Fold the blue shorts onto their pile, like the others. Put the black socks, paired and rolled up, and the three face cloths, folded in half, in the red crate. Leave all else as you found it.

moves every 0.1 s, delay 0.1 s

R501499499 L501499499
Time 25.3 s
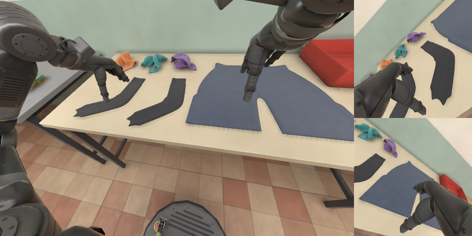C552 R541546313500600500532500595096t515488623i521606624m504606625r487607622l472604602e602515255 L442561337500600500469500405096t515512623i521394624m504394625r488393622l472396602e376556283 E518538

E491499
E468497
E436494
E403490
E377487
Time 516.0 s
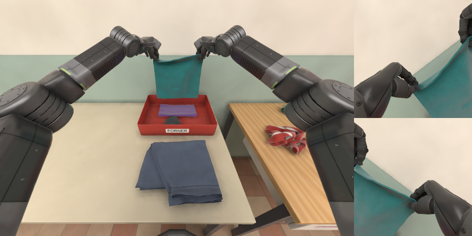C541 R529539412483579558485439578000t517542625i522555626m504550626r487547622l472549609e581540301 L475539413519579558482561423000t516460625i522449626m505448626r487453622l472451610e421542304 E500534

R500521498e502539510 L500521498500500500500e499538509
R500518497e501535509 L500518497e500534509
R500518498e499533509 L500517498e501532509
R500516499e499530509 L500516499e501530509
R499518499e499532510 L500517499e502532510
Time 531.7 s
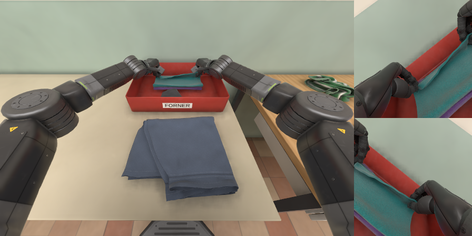C549 R530586408486588545483453587000t517542625i522554626m504550626r487547622l472549609e579553296 L475586408515588545481547414000t515460625i522449626m505448626r487453622l472451610e422551298 E500534

R500499498
hold
L500499499
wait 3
Rt502532484i498481492m501491495r500502500l500502500 Lt503469485i498518492m500509495r500498500l500498500
Rt500514493i499494497m500502498r500507500l499507501 Lt501486493i499505497m499499497r500492500l499491501
Rt499492498i500508499m500511500r499517500l499517501 Lt500507499i500490500m499490499r499482500l499484501
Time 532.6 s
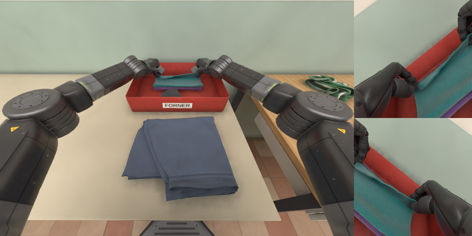C549 R530586408486588545483453587000t515542625i519555626m504550626r487548622l472550609e579553296 L475586409515588545481547414000t515460625i521448626m505447626r487452622l472450610e422551298 E500534

Rt499484499i502515500m500515500r500518500l500519500 Lt500514500i500486500m500486500r500485500l500485500
Rt498482500i501513499m500514500 Lt501516500i500483500m500487500r501491499
Ri500508500m500510500r501507500l501507499 Lt500512501i500490499m500492500r501493500l501493499
Rt500496500i500501499 Lt500504500i500497499m500498500l501495499
Rm500502500
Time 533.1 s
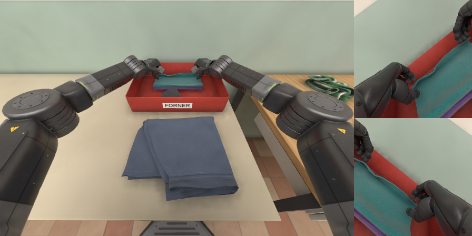C549 R530586408486588545483453587028t515525624i521569625m504568626r487568622l472570609e579553296 L475586409515588545481547414029t515475624i521431625m504432625r488433621l472432610e422551298 E500534

Lt500499500r500499500
Ri500499500 Lt500499500
hold
hold
R500496499e496497501 L500496499501500500500
R500491500502500500500e497495501 L500491500502500500500
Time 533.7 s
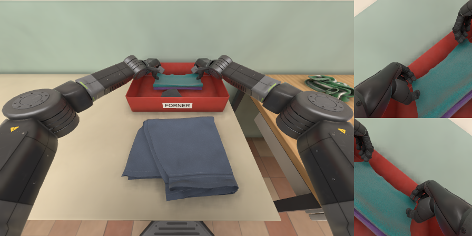C549 R530586408486588545483453587027t515526624i521567625m504568625r488568622l472570609e579552296 L474586409515588545481547414027t515474624i521432625m504433625r488432621l473430609e422551298 E500534

R500485501503500501500 L499485500503500499500
R501482500504500501500 L499482500503500499500
R501480499504500501500 L499480499503500499500
R500478498 L500478497503500500500e499490499
R500476496502500501500 L500476495502500500500e498488499
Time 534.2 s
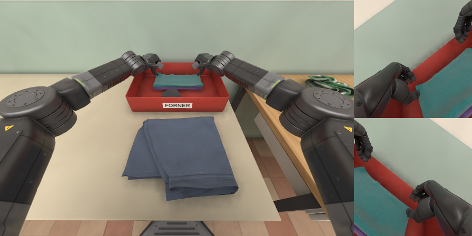C549 R530578409485586549483448584027t515526624i521567625m504568625r488568622l472570609e581549295 L474578410516586549481551416027t515474624i521432625m504433625r488432621l473430609e421548297 E500534

R500475494 L500475494502500500500e497489498
R500478493501500500500 L500478492e496491498
R499479492502500500500 L500479492501500499500
R500482491 L500482491
R500485490 L500484491501500500500
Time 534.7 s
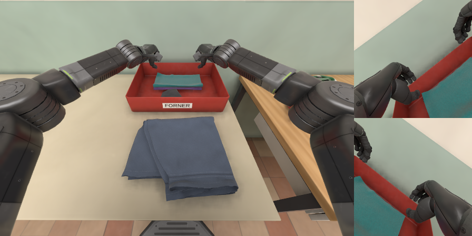C549 R530566406484584552484446583027t515526624i521567625m504568625r488568622l472570609e584544294 L474566407517584551482554418027t515474624i521432625m504433625r488432621l473430609e417543296 E500534

R500488492 L500488493
R500493496
hold
hold
hold
